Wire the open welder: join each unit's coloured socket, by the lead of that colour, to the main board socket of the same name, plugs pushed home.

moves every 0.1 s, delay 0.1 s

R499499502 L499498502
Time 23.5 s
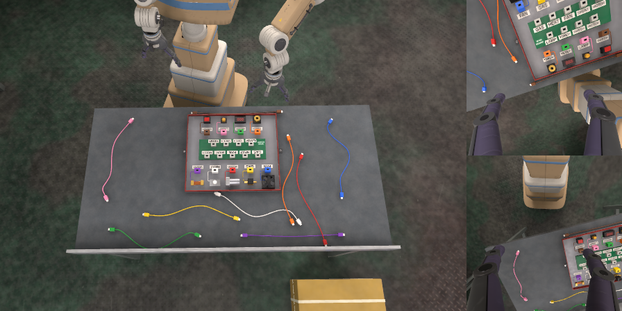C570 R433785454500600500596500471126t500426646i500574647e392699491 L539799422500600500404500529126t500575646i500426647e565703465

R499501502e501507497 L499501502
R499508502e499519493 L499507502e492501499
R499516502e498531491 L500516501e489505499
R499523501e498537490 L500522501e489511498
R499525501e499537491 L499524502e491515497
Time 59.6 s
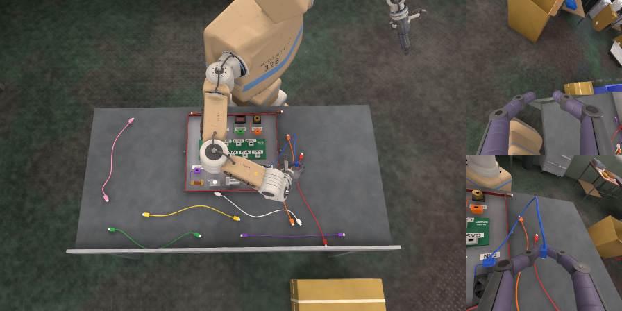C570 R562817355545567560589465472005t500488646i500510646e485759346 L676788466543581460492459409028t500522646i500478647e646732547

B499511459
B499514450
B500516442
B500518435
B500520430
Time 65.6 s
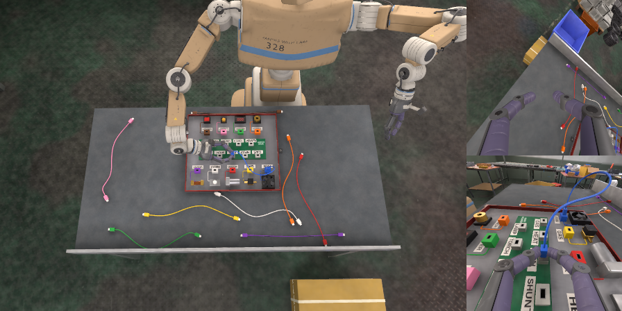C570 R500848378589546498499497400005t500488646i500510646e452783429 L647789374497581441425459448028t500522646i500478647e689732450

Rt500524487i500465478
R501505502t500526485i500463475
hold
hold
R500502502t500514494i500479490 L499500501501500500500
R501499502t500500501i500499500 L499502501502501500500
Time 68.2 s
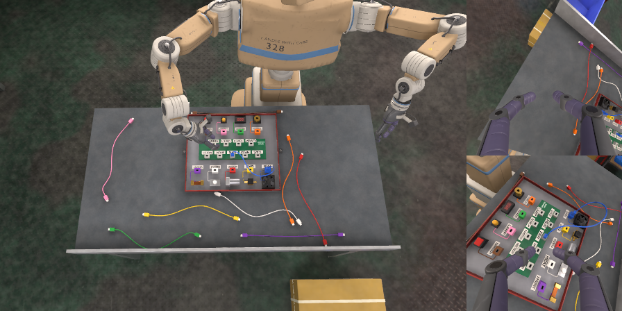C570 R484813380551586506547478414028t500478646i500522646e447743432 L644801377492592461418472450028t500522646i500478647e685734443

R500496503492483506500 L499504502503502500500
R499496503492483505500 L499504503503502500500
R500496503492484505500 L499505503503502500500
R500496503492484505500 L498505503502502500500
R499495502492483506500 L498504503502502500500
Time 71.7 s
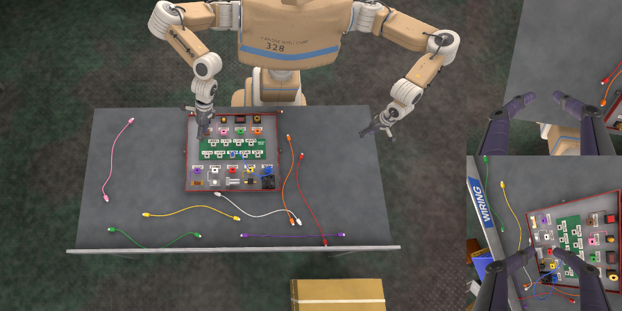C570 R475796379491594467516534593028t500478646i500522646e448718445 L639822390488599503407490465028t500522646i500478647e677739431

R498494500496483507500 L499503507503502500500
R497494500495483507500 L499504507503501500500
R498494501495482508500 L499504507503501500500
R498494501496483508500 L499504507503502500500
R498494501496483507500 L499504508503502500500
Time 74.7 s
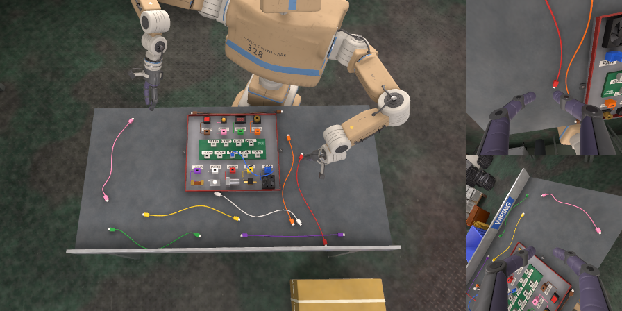C570 R419788411476581446455541580028t500478646i500522646e417727501 L580830362499597523401495515028t500522646i500478647e622741372

B508495470
B504498486
hold
hold
hold
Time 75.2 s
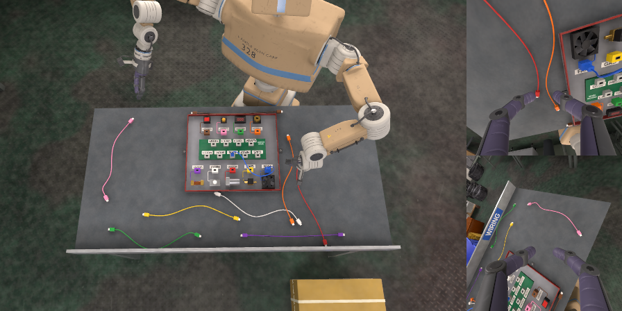C570 R412788419472581448461541583028t500478646i500522646e417727507 L568830358500597523403495523028t500522646i500478647e613741366

hold
L505506510504503498500
L510515521509506495500
L514521528513508493500
L515523531514509493500
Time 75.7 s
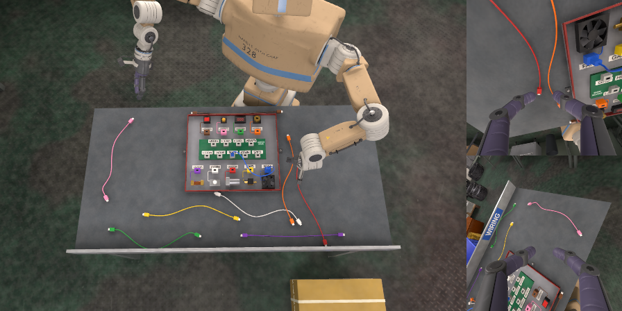C570 R412788419472581448461540583028t500478646i500522646e417727507 L571834364506595531404497528028t500522646i500478647e610745365

L514521529513508494500
L511517524510506495500
L506509514506504497500
hold
hold
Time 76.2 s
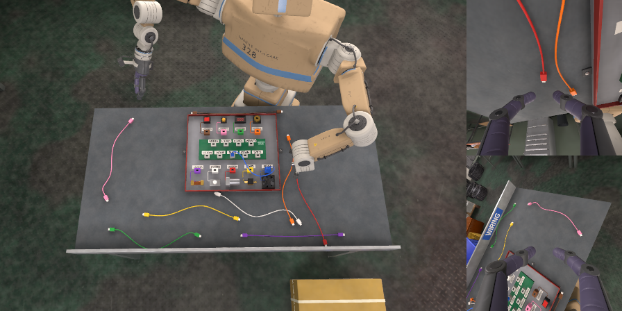C570 R412788419472581448461540583028t500478646i500522646e417727507 L577843376519587546408500538028t500522646i500478647e604751364

hold
hold
hold
L501499500
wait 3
L501510502
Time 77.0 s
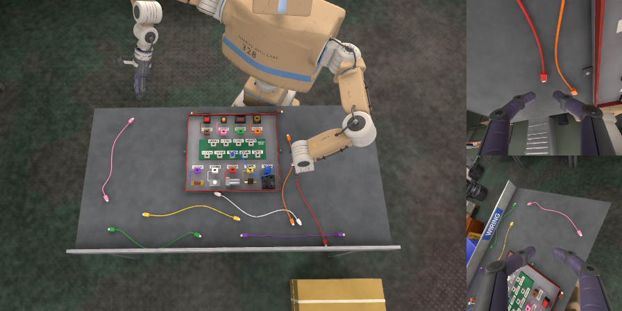C570 R412788419472581448461540583028t500478646i500522646e417727507 L577843375519587546408500538028t500522646i500478647e604751364

L501522503500499500500
L501525503
L501521501t500495500i500505500
L501514501
L501509501t500495500i500505500
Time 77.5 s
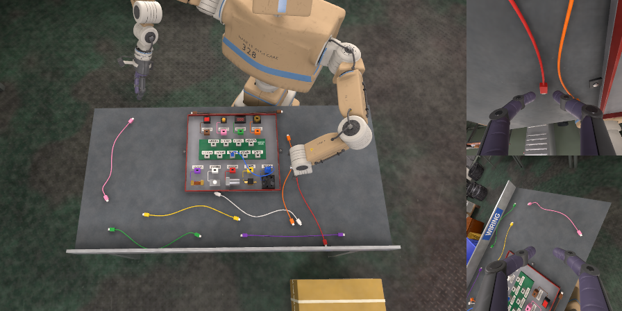C570 R412788419472581448461540583028t500478646i500522646e417727507 L577853376518587546407500537024t500520646i500480647e602758363

L501504501t500495500i500505500
Lt500495500i500505500
Lt500495500i500505500
Lt500494500i500506500
Lt500494500i500505500
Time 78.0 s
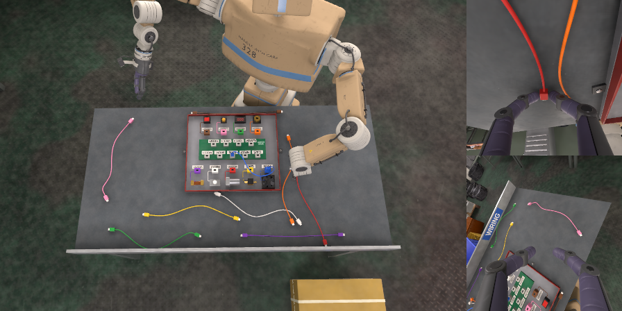C570 R412788419472581448461540583028t500478646i500522646e417727507 L576855376518587546407499537013t500515647i500486647e602759363

L502501500t500494497i500508497
Lt500484491i500523488
Lt500474485i500535478
L502498499499500499500t500472484i500536476
L499485494497500500500t500473485
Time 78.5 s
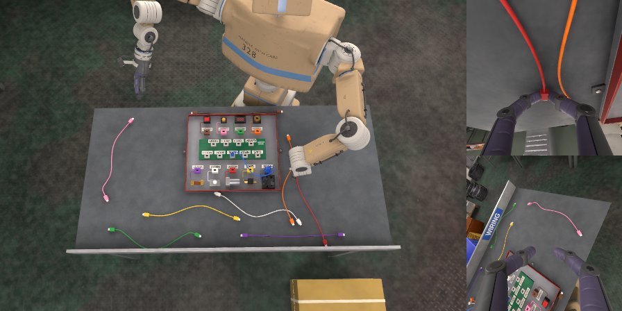C570 R412788419472581448461540583028t500478646i500522646e417727507 L576855376518587546407499537007t500513645i500489646e602759363

L494471487494500502500t500476487i500533479
L487464477491500504500t500482491i500526486
L482463469488500505500t500488495i500517492
L482469468488500505500
L486477474490500504500i500518492
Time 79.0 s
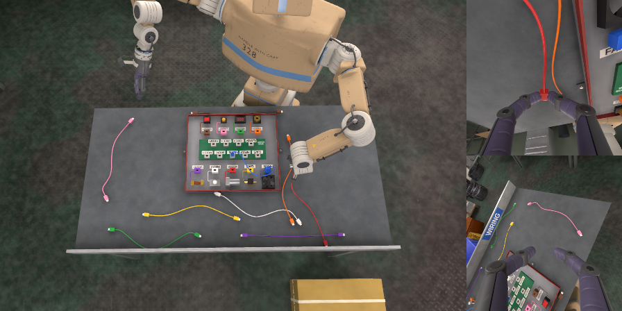C570 R412788419472581448461540583028t500478646i500522646e417727507 L570840364513594533407500537008t500513645i500488646e603747364

L492487485494500502500
L498495495497500501500
hold
hold
hold
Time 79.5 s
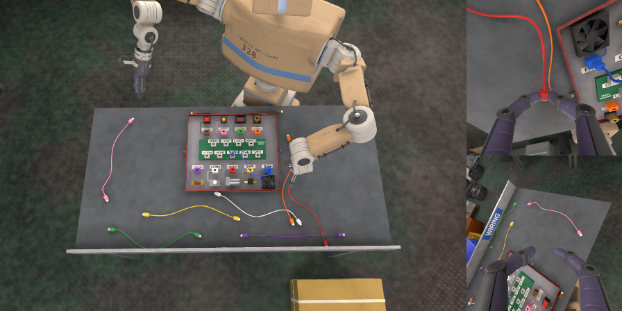C570 R412788419472581448461540583028t500478646i500522646e417727507 L567836358510596525407500537008t500513646i500488646e603744365

hold
L501499502
hold
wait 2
B499498501
B497491506
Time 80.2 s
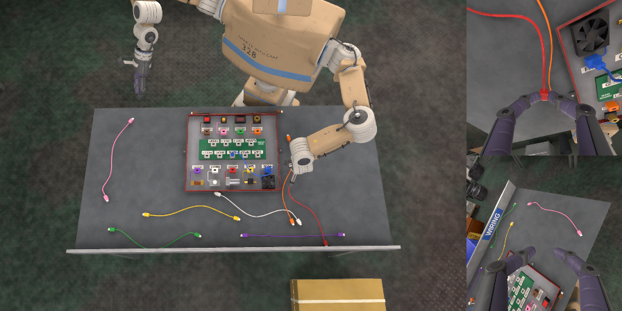C570 R412788419472581448461540583028t500478646i500522646e417727507 L567836358510596525407500537008t500513646i500488646e603745365

B495482512
B492472519
B489463525
B487455531
B485449535
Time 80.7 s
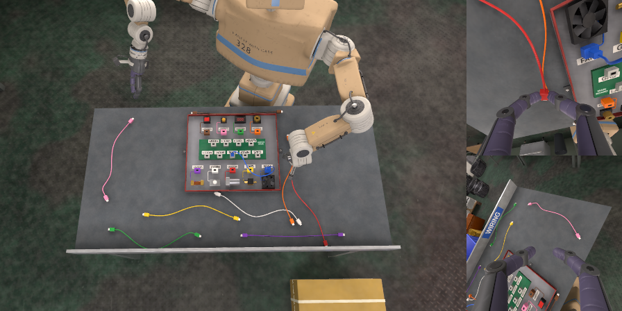C570 R406788421476581446456540580028t500478646i500522646e403727509 L565836370508596526405500531008t500513646i500488646e599744382

B484445538
B483442540
B483441540
B483441540
B484443539
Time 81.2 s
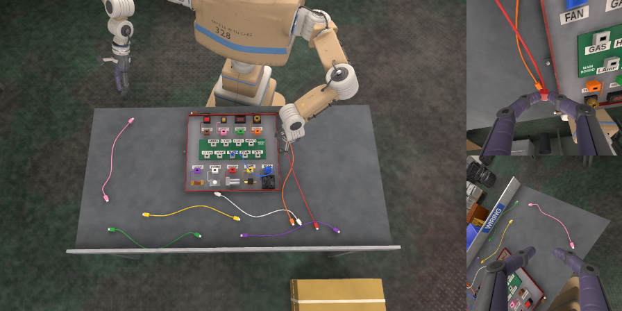C570 R393788423484581443445540573028t500478646i500522646e376727510 L557836396504596527401500517008t500513646i500488646e589745413

B485448536
B486453533
B488459528
B490467522
B493477516
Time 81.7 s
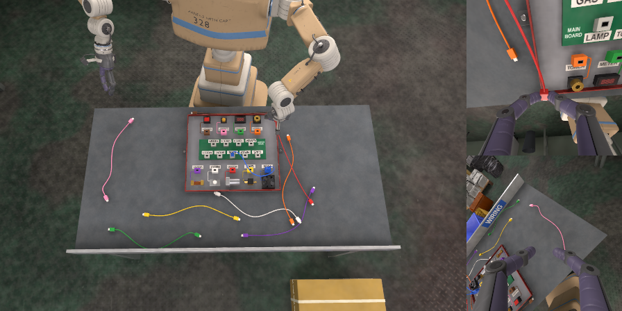C570 R381788423491581442437541566028t500478646i500522646e356727508 L547836417501596527400500505008t500513646i500488646e579745436

B496486510
hold
hold
hold
hold
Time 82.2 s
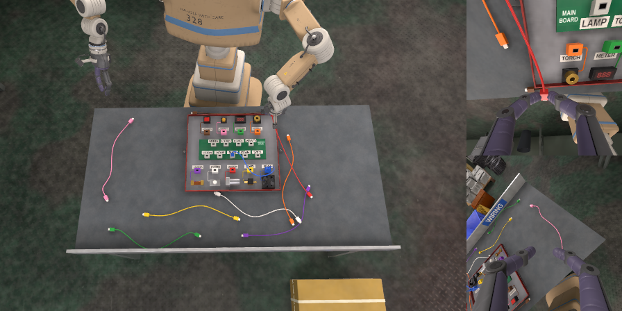C570 R379788423492581441435540564028t500478646i500522646e353727507 L546836420500596527400500503008t500513646i500488646e577745439

hold
hold
hold
hold
hold
L498492489495500500500
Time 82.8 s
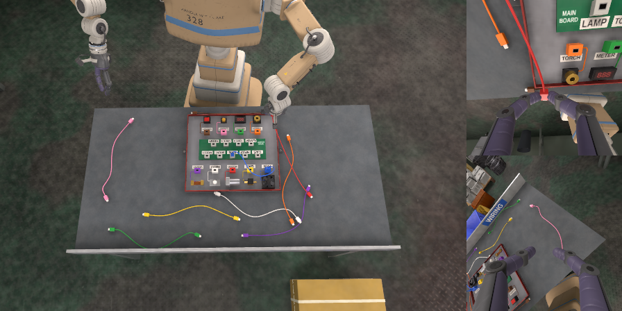C570 R379788423492581441435540564028t500478646i500522646e353727507 L546836420501596527400500503008t500513646i500488646e577745439

L495485476491500500500
L492479465486500500500
L490475458483500501500
L487473455481499501500
L485473457481499500500t500487495i500521490
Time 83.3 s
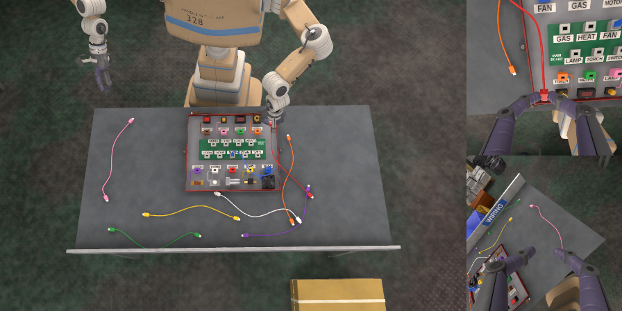C570 R379788423492581441435540564028t500478646i500522646e353727507 L541826401500600503400500502008t500513646i500488646e573738439

L481473458480499500500t500484493i500524487
L478475462480499500500t500481491i500528484
L476478466480499500500t500479489i500531481
L474481469480499501500t500476488i500534479
L471486472479500501500t500474486i500537476
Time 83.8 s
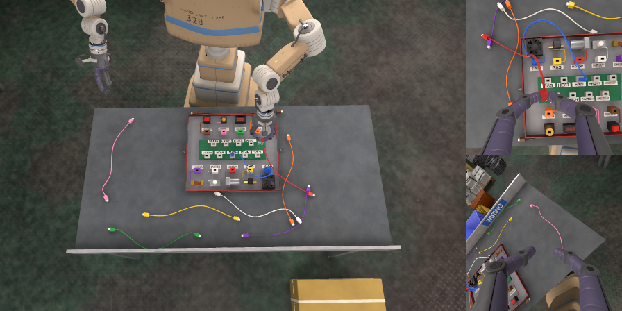C570 R379788423492581441435540564028t500478646i500522646e353727507 L529814379500594467400500500007t500513646i500489646e566734439

L470492475480500500500
L469499478480499500500
L468507481480499500500
L469519486479500501500
L471530489479500501500
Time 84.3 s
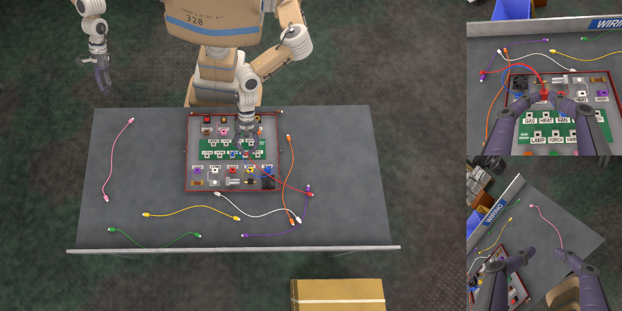C570 R379788423492581441435540564028t500478646i500522646e353727507 L512815366501576436400500499007t500512646i500489646e554739436

L476542494480499501500
L480549499482500501500
L486544502485500501500e481547498
L492533503489500501500e488538499
L497519503494500500500
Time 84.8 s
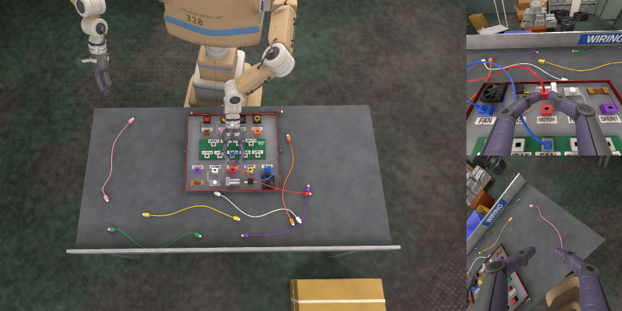C570 R379788423492581441435540564028t500478646i500522646e353727507 L502836363501555416400499498007t500512646i500489646e543760433

L500507503497500500500t500476487i500533480
L501500502t500482491i500526486
Lt500488495i500517492
hold
Li500518492
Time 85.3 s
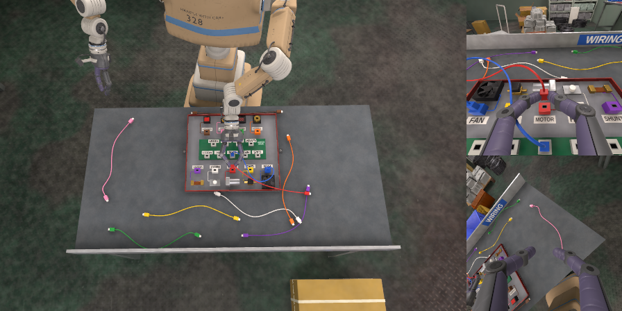C570 R379788423492581441435540564028t500478646i500522646e353727507 L501838363501553415400499498008t500513646i500488646e542762433

L501505504
L501514507500501500500e504515500
L501516505e504517500
L502512501
L502507498
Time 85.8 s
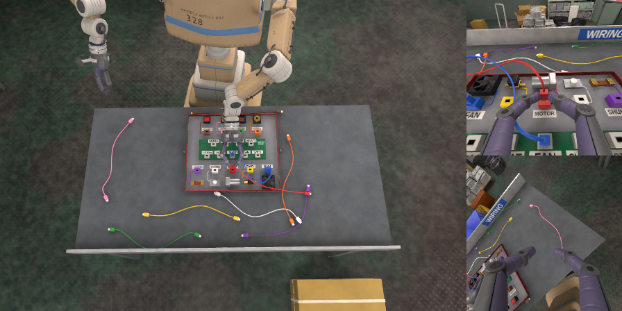C570 R379788423492581441435540564028t500478646i500522646e353727507 L501844365500553415400499499008t500513646i500488646e543767434

L501504498
L501503499
L501503499
L501503500
L501504501e501507501
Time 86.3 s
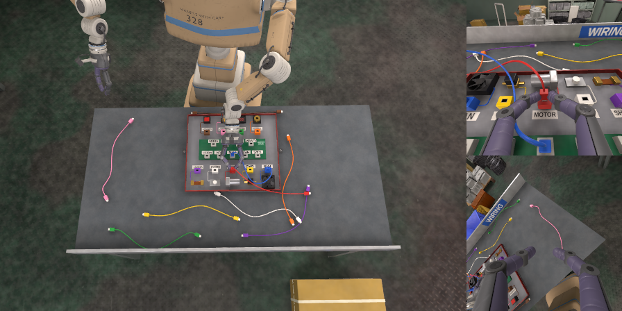C570 R379788423492581441435540564028t500478646i500522646e353727507 L501846363500552415400499499008t500513646i500488646e542769434

L501506501t500486494i500520491e502509501
L501508501t500483492i500524488e502510501
L501508501t500481490i500527485
L502509501t500479489i500531483
L502508501t500476487i500534479
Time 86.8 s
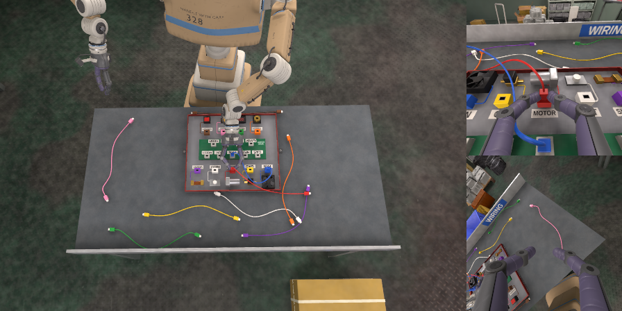C570 R379788423492581441435540564028t500478646i500522646e353727507 L501848363500552415400499499007t500512645i500488646e543772434

Lt500474486i500537477
hold
hold
L501503501t500475486i500536478
L501500501t500484492i500525487
L501499501t500499498i500505497
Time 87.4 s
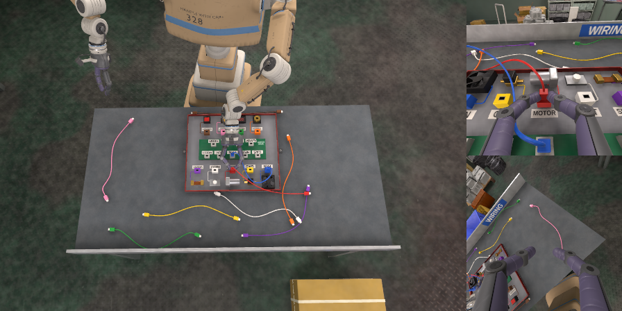C570 R379788423492581441435540564028t500478646i500522646e353727507 L501848363500552415400499499007t500512645i500488646e543771434

L501499501t500509501i500492501
Lt500511501i500490501
L501496503t500511501i500489501
L501486509501500500500t500505501i500494501
L501474516504500500500t500501500i500498500
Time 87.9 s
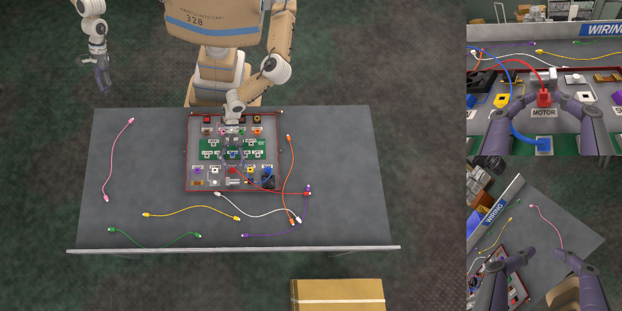C570 R379788423492581441435540564028t500478646i500522646e353727507 L501846365500553415400499499030t500524646i500478646e544770434

L501464522509500500500t500498500i500501500
L501456525514500500500
L501451523518500499500
L503450519519499500500e504459502
L513450515517497502500e510451506
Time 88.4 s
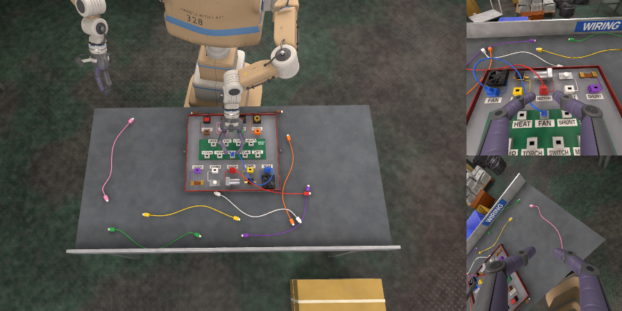C570 R379788423492581441435540564028t500478646i500522646e353727507 L501825376499572431400499500027t500522646i500478646e550753433

L524453513514496505500e521448510
L537462513509494508500e536460512
L545471513505492510500e548477513
L550474513503490511500e552483517
L550474514502489511500e552484522
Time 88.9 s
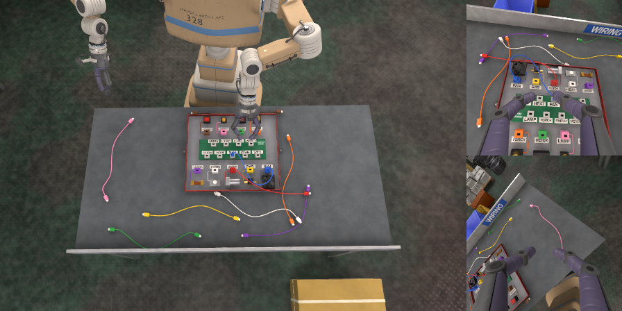C570 R379788423492581441435540564028t500478646i500522646e353727507 L520806383495581441402485487027t500522646i500478646e572734440

L549474517502488511500e550489525
L547474517502488511500e550495528
L548473518502488512500e549500532
L546474518502488512500e544498535
L538479515502489510500e534499531
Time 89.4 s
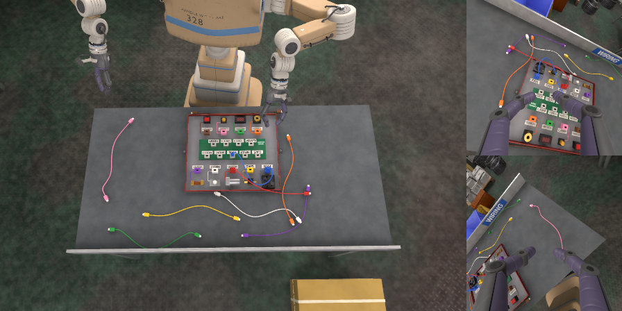C570 R379788423492581441435540564028t500478646i500522646e353727507 L545793392490580441413465467027t500522646i500478646e599731457

L528484512502492507500
L515491507501496504500
hold
L500498501
hold
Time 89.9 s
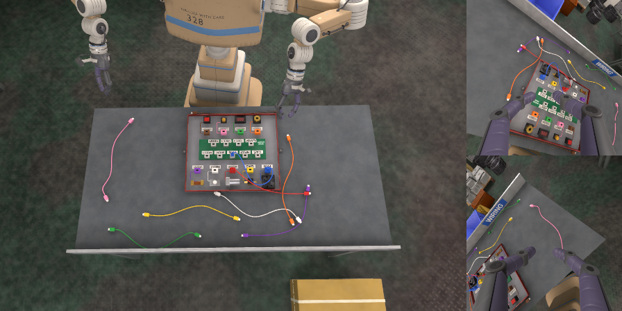C570 R379788423492581441435540564028t500478646i500522646e353727507 L552789395488580442418459460027t500522646i500478646e605732464

hold
B501500504
B504500512
B506499521
B509499528
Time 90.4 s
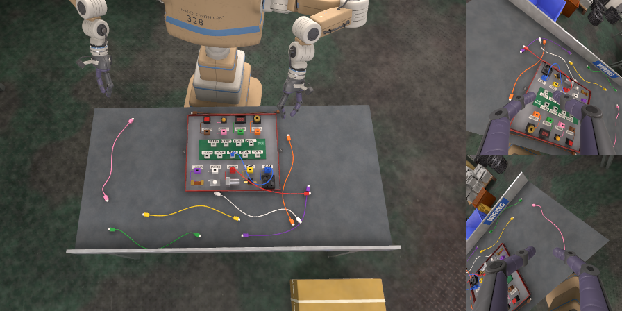C570 R382788418494581441433540562028t500478646i500522646e353727501 L556788396490580441419459457027t500522646i500478646e607732466

B511499536
B514499544
B515499551
B517499558
B520499565
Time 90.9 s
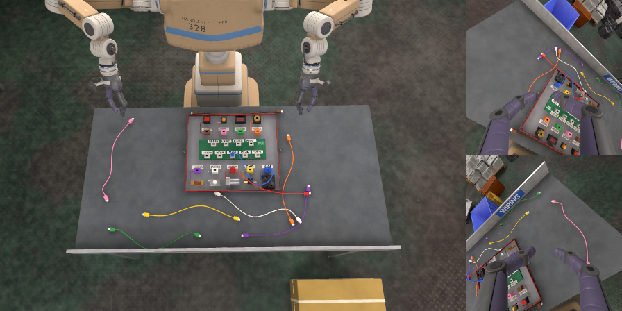C570 R400788395504581441423540550028t500478646i500522646e358727472 L575788403500580441428459444027t500522646i500478646e613732481

B522499570
B523499575
B523499577
B525499581
L500499502 B526499583
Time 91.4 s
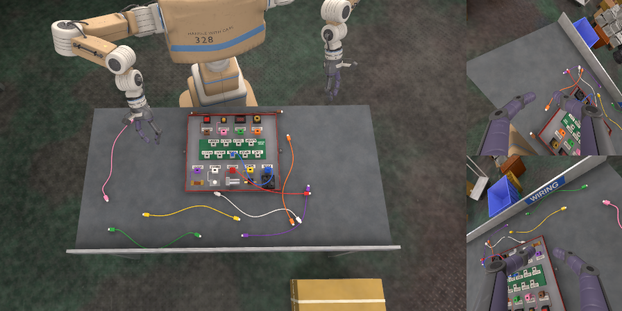C570 R437788365520581445412540527028t500478646i500522646e375727427 L603788420517580443446459427027t500522646i500478646e618732506

B526499585
B525499583
B525499584
B525499583
L500499501 B524499578
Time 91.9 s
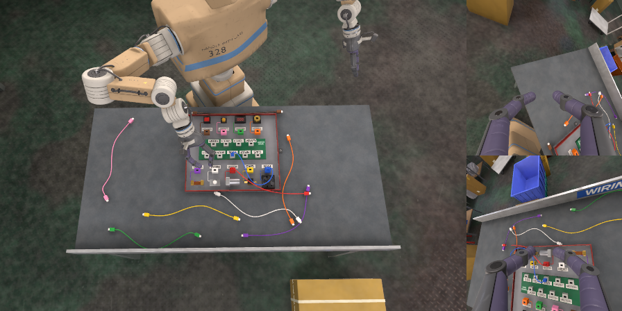C570 R487788344537581454409540498028t500478646i500522646e409727384 L628789449534580451471459413027t500522646i500478646e616732535

B523499574
B522499571
B521499568
B518499561
B516499554
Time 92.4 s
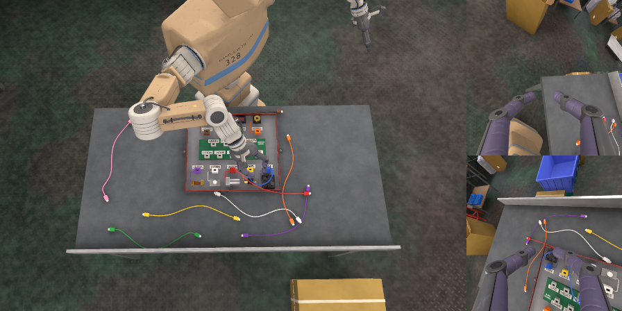C570 R531788339547581464412540475028t500478646i500522646e445727358 L641789476545580461494459409027t500522646i500478646e607732557

B515499548
B512499539
B510499532
B507499524
B504500515
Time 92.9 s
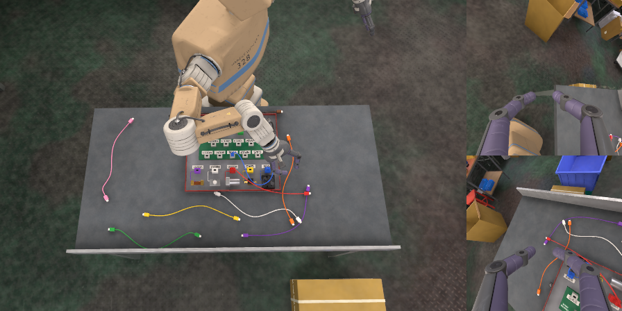C570 R555788342552581471416540463028t500478646i500522646e467727348 L645789493550580468507459409027t500522646i500478646e600732567

hold
hold
hold
hold
hold
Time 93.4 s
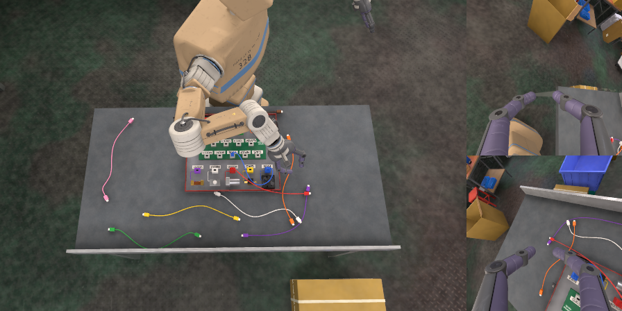C570 R557788342552581472417540462028t500478646i500522646e469727348 L645789494550580468508459409027t500522646i500478646e599732568

hold
hold
R502503501503504500500
R505509500506508499500
R508514500509511499500
R510516500510513499500
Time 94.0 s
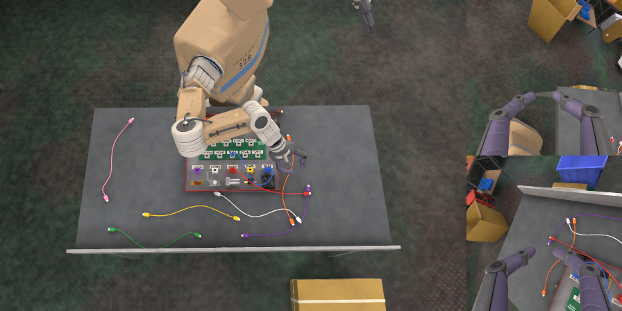C570 R559791342550582473414543471028t500478646i500522646e473728347 L645789494550580468508459409027t500522646i500478646e599732568

R510516499511515498500
R508517499511515498500
R507516499511515498500
R506516498511515498500
R506516498511515498500
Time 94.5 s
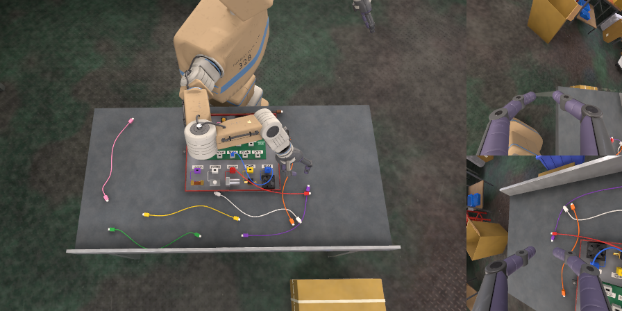C570 R564801342545586477412548504028t500478646i500522646e480731347 L645789494550580468508459409027t500522646i500478646e599732568

R506516498511515498500
R506516498510515498500
R505517498510516499500
R505516498510516498500
R506516498510516498500
